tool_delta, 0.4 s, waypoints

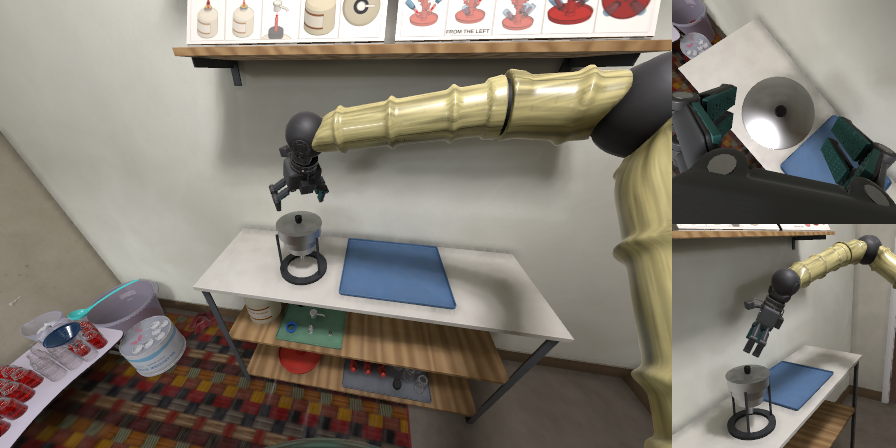R -109 306 577, -22 87 45, 90 1 43, 112. Camera 597, 0 56 83, 100 0 0

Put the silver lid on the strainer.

R500500457500500500499
